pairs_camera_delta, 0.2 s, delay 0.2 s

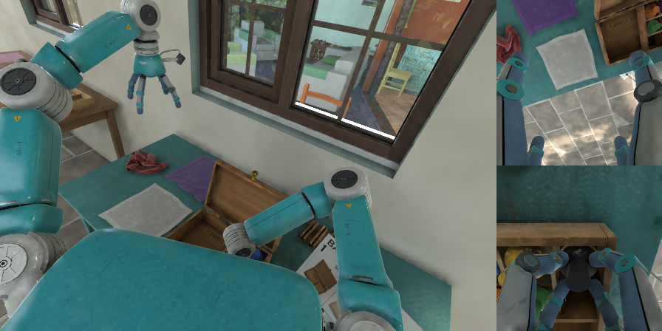R -45 356 735, -10 78 61, -98 1 -18, 35, tips 0 -25 124, 23 0 124, 0 23 124, -24 0 123. L -271 -189 698, -10 79 61, 98 20 -10, 126, tips 0 73 123, 73 0 123, 0 -73 123, -73 0 123. Base. Camera 811, 10 -78 -61

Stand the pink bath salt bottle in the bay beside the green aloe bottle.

R: position x=+0 y=-3 z=-2 grip=+8 thumb thumb_x=+0 thumb_y=-4 thumb_z=+0 index index_x=+5 index_y=+0 index_z=+0 middle middle_x=+0 middle_y=+5 middle_z=-1 ring ring_x=-5 ring_y=+0 ring_z=+0 | base forward=+0 left=+0 turn_left=+0.0
